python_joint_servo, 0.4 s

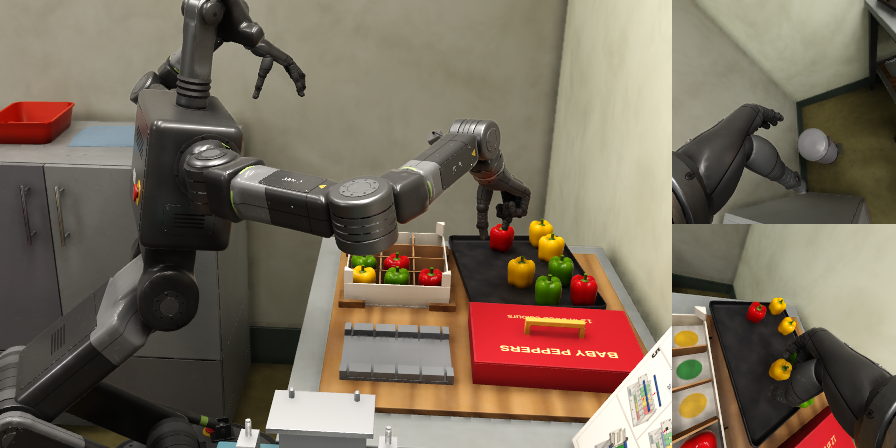R joints 106 61 -86 97 87 -64 13, 570 -283 936, -1 0 -100, 91 42 0, 31, tips 15 15 124, 15 78 126, 6 44 74, -10 41 65, -22 39 59. L joints -44 80 102 123 96 -99 24, 324 432 1051, 0 0 -100, -100 0 0, 96, tips 15 12 123, 21 -106 124, 4 -106 125, -13 -107 122, -28 -104 102. Torso joints 184. Base. Camera -146 -1572 1517, 28 89 -37, 96 -29 1
right.servo_j([1.858, 1.069, -1.499, 1.688, 1.526, -1.114, 0.221])
right.gripper.move(0.031)
right.move_thumb(0.015, 0.015, 0.124)
right.move_index(0.015, 0.078, 0.126)
right.move_middle(0.006, 0.044, 0.074)
right.move_ring(-0.010, 0.041, 0.065)
right.move_little(-0.022, 0.039, 0.059)
left.servo_j([-0.775, 1.403, 1.777, 2.147, 1.680, -1.732, 0.418])
left.gripper.move(0.096)
left.move_thumb(0.015, 0.012, 0.123)
left.move_index(0.021, -0.106, 0.124)
left.move_middle(0.004, -0.106, 0.125)
left.move_ring(-0.013, -0.107, 0.122)
left.move_little(-0.028, -0.104, 0.102)
torso.move(0.184)
base.move(0.000, 0.000, 0.000)

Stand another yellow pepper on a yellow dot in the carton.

right.servo_j([1.818, 0.969, -1.538, 1.446, 1.570, -1.032, 0.060])
right.gripper.move(0.030)
right.move_index(0.015, 0.078, 0.125)
right.move_ring(-0.010, 0.041, 0.066)
right.move_little(-0.021, 0.039, 0.058)
left.servo_j([-0.774, 1.404, 1.778, 2.146, 1.681, -1.734, 0.418])
